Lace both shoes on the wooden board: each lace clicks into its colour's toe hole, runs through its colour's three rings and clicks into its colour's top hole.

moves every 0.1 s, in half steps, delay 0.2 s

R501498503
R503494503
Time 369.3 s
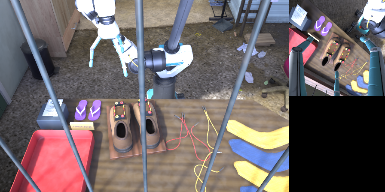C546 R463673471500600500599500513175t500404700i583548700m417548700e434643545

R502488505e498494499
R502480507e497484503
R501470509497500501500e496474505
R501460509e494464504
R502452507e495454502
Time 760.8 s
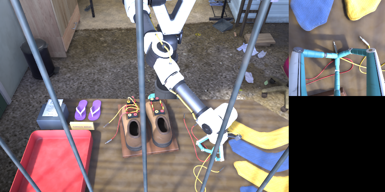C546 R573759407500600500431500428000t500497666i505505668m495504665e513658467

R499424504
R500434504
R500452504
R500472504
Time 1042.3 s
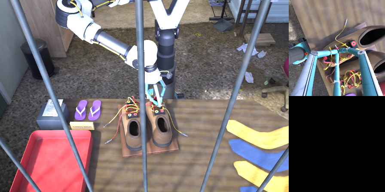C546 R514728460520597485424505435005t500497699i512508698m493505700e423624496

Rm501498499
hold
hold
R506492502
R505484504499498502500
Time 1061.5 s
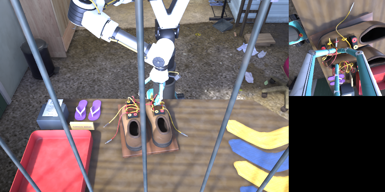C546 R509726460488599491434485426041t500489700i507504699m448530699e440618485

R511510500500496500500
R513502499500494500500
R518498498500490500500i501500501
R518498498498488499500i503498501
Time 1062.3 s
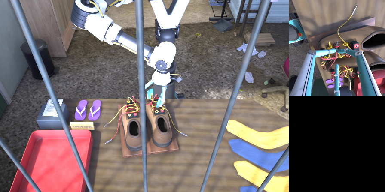C546 R512728459489599490440485422039t500489699i506503699m448530699e442619484

Ri509502502
Ri508504502
R502500501i507505501
Ri505506501e502494501
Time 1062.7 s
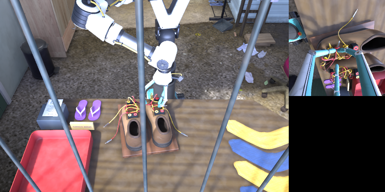C546 R513728459489599490442485420041t500489700i509503700m448530699e443619484

Ri503506501
Ri501506501
Ri500504501
Ri498503502
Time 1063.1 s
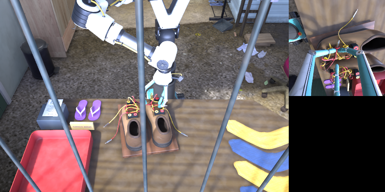C546 R513728459489599490442485420042t500489700i509506699m448530699e444618483

Rt500495500i507508501
Ri511509500
Rt500494500i509507499
Rt500491501i512506500
Rt500489502i511503502
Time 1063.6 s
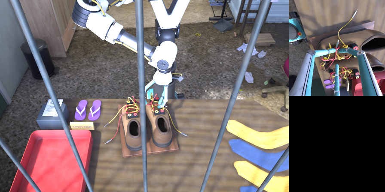C546 R513728459489599490442485420046t500488699i512510698m448530699e443617484

Rt500487503i509500504
Rt500486504i502496503
Rt500486504i496493502
hold
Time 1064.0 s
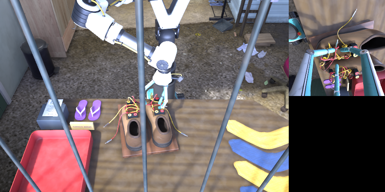C546 R513728458489599489442485420049t500484699i515509698m448530699e443617484

hold
Rt500502499i500504500
Rt500504499i502509500
Ri504512500
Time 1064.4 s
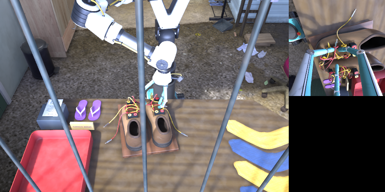C546 R513728458489599489442485420046t500483700i512504699m448530699e443617484

Ri505512501
R501498503t500496501i506509502
R499490502t500491502i507504504
R500482500499500502500
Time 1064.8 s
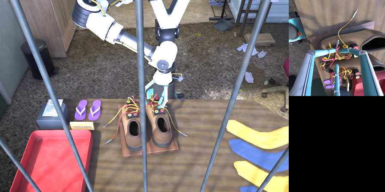C546 R513728459489599490442485420046t500489698i512513698m448530699e444617484

R506474500500502506500
R518472498502504511500t500501500i496491498
R534478496506508524500i494492497
R545488494507510531500i496494498
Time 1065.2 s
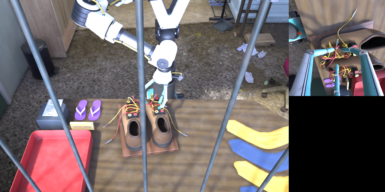C546 R513726459487599490442484420056t500481700i519516702m448530699e445616483

R550496494507510533500
R545500496506508528500
R529502498504506519500i503501502
Ri501501501
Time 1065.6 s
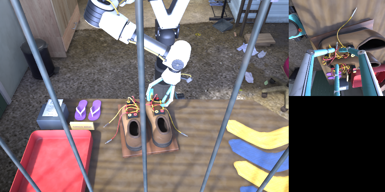C546 R519724458471595495441477423047t500485700i512507699m448530699e464615477

hold
hold
hold
hold
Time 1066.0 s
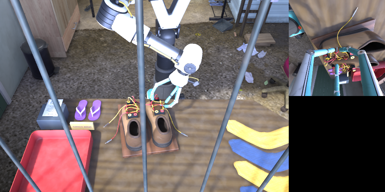C546 R521724458465594496441475424048t500485700i514508700m448530699e468616476

R497506501501512503500
R494514500500522504500
R493520502502522505500
R496520500
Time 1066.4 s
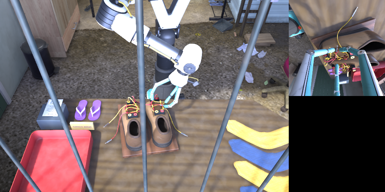C546 R520725458464593498438475425048t500485700i514508700m448530699e469617476

Ri499499499
R499508504
R497506503499500502500i501500501
Ri503501502
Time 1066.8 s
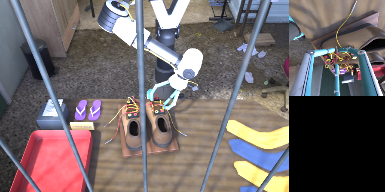C546 R520727458463593501433474430047t500485700i512507699m448530699e470619476

Ri504501503
Ri505502504
Rt500507500i494495502
Ri492495502
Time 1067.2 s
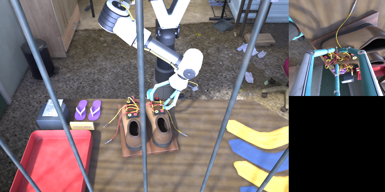C546 R520727458462593500433473431047t500485700i512507699m448530699e470619476

Ri492495501
Ri491495499
Rt500505499i491496496
Rt500506498i493497495
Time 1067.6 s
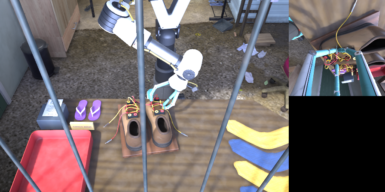C546 R519728458462593501433473430040t500489700i508504702m448530699e470619476

Rt500508497i497500496
Rt500509497i498501496
Ri497500496
hold
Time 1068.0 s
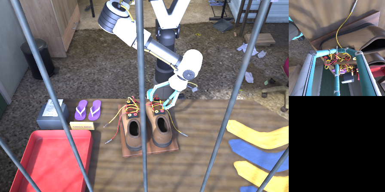C546 R519728458462593501433474430040t500491699i509505700m448530699e470620476

hold
hold
R503498499498498499500t500497501i497496503
R507498498499494497500t500495502i494493502
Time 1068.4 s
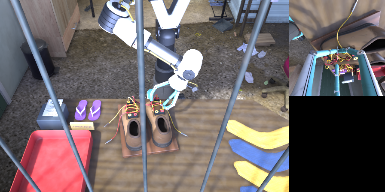C546 R519728458462593501433474430039t500493699i509506698m448530699e470620476

R510496502499484491500t500494502i494492502
R513494505500472483500i494493500
R512492507499466480500t500502499i496495498
R510492506498468482500t500507497i500500497
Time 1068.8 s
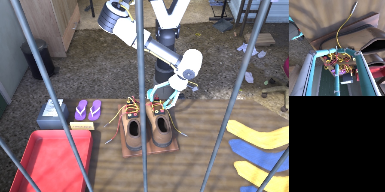C546 R520728458465594499436475427040t500487701i505502701m448530699e467619476

R509494505498478489500t500507497i505505498
R506496502500488494500t500503499
Ri503502500
R503498503t500499501i501501501
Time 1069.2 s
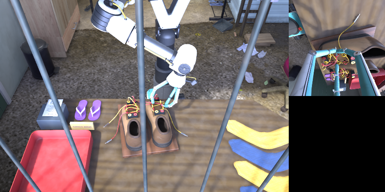C546 R522728458475596493447480417036t500492699i506503698m448530699e462618477

hold
hold
hold
hold
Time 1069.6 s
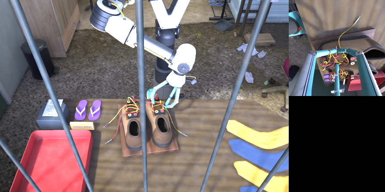C546 R523727458475597494448481417039t500492699i508504699m448530699e462618477

hold
hold
hold
hold
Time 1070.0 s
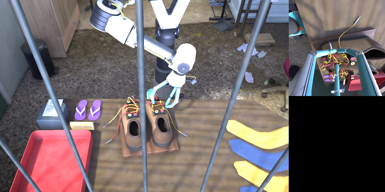C546 R523728458475597494448481417039t500492700i508504699m448530699e462618477

R503488503t500495500i504503500m502499500
R507482505499500502500m507496500
R512482509494504510500t500496500m511494500
R517492517490508520500m511494500
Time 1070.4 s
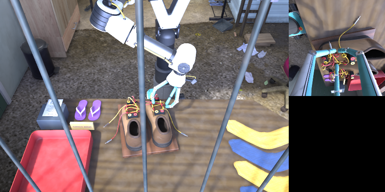C546 R523726458475597494448481417042t500488700i511506699m451529699e462618477

R523506524486514531500m510494500
R525518529483516538500m510494500
R526524532480518541500m510494500
R524526531477516543500m510494500e643520497
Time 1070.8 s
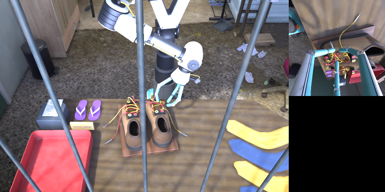C546 R525726461461591490446468422033t500486700i512507700m464521699e476617475

R523524528477514538500m510494500e630530503
R518520524481512533500m510494500e607532507
R512514518488508521500m510494500e566524506
Rm510494500e533512504
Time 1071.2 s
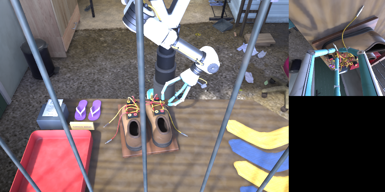C546 R527730465440578483450447432023t500486700i512507700m477513699e498621476

Rt500503499i496497499m502499499
Rt500508497i490494496m506496497
Rt500499500i501500500m503498500
hold
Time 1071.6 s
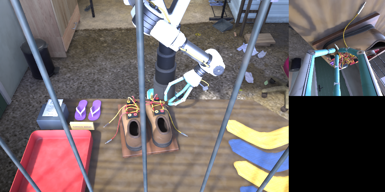C546 R527731466437575482451443434011t500490698i507504698m485508698e502623476

R501502503495496502500
R500512506490490505500
R499522508486486508500
R495526507486486508500
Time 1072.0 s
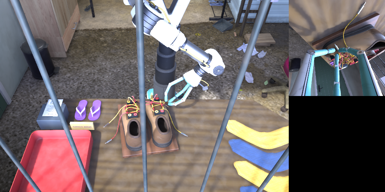C546 R527732466436574479453441435014t500486699i512507699m488507699e503623476

R492524503489488506500
R491520501
R491512501
R496506500
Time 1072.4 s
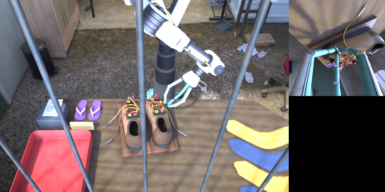C546 R526736466435570470459435436014t500486699i512507699m488507699e507625477

R498502499
hold
Rm499500501
hold
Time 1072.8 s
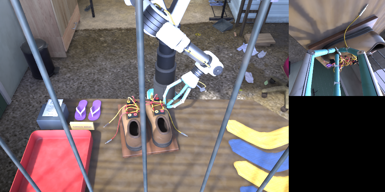C546 R525736466435570469460435436014t500486699i512507699m488507699e507625477

hold
Rm499500502
hold
hold
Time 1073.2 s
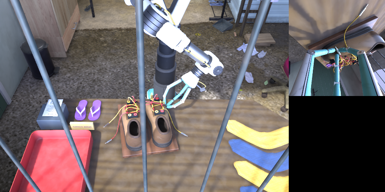C546 R525736466435570469460435436014t500486699i512507699m488507699e507625477

hold
hold
hold
hold
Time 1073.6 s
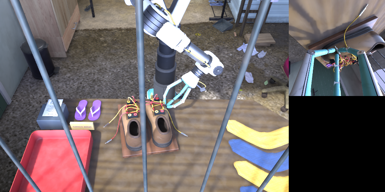C546 R526736466435570469460435436014t500486699i512507699m488507699e507625477

hold
Rt500502500i498499500m502499501
Rt500504500i496498500m504498500
Rt500504500
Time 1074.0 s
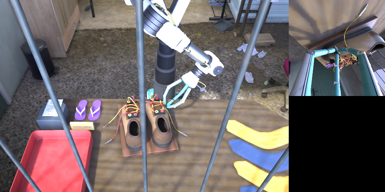C546 R526736466435570469460435436014t500487699i511506699m488507699e507625477

Rt500504500i496498500m504497500
Rt500504500i496498500
Rt500504500i496498500m504497500
Rt500504500i496498500m505497500
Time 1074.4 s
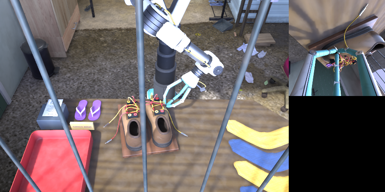C546 R525736466435570470460435436006t500492699i506504699m489506700e507625477

Rt500504500i499500500
hold
hold
Rm506497500
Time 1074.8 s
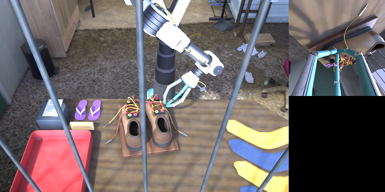C546 R525736466435570470460435436003t500496700i506505700m489506700e507625477

hold
hold
Ri500498499m506496499
Rm507496499
